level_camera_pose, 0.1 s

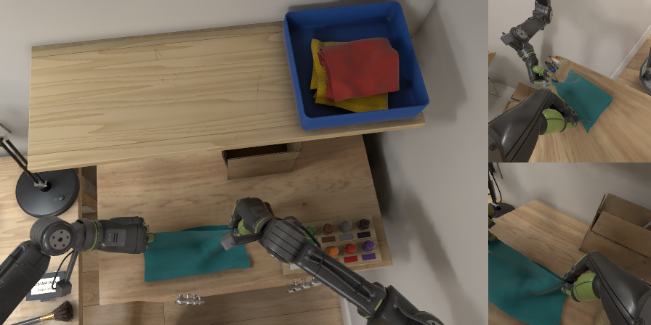R -6 988 174, -30 93 -20, -19 15 97, 0, tips 17 38 125, 24 49 125, 8 49 126, -10 43 56, -22 42 51. L -222 986 145, 13 97 22, -99 11 10, 0, tips 15 -44 125, 24 -51 126, 5 -49 126, -10 -43 56, -22 -42 51. Base. Camera 1044, 1 95 32, 100 -1 0
R499747293470593480481515597000t500500500i500500500m500500500r500500500l500500500 L445746286513597522401511510000t500500500i500500500m500500500r500500500l500500500 B500500500

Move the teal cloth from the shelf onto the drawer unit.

R499750294470593479482516597000t500518493i497492497m498491495 L444749287513597522401511509000t501482494i497509496m500509495
